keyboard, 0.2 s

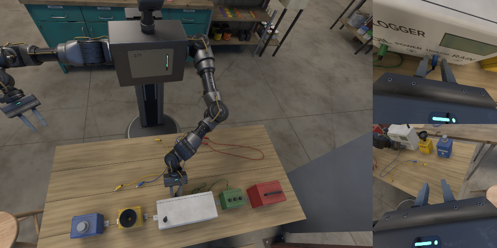R -523 712 386, 54 64 -55, -72 1 -70, 30. L 66 964 174, 12 73 -67, -98 0 -18, 31. Camera 1020, 10 85 52, 99 -12 0

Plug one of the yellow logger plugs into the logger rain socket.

L> a3 r12 w21 e3
